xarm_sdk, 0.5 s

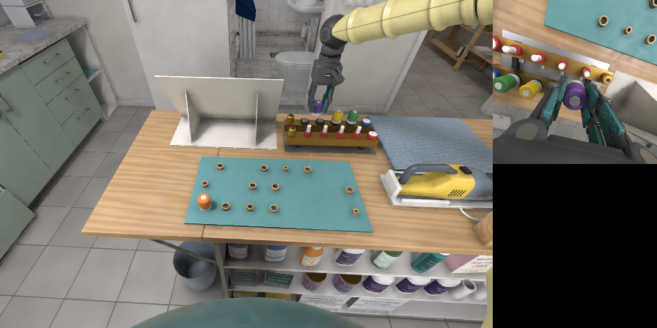R 851 -284 169, -1 1 -100, 8 100 1, 34. Base. Camera 131 -4 622, 70 -3 -72, -4 -100 0
arm.set_servo_cartesian([851.3, -283.7, 168.9, 179.7, -0.4, 175.6])
arm.set_gripper_position(258)
base.move(0.0, 0.0, 0.0)

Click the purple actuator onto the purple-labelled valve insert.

arm.set_servo_cartesian([896.5, -325.3, 154.8, 180.1, 0.1, 175.1])
arm.set_gripper_position(0)
base.move(0.0, 0.1, 0.0)
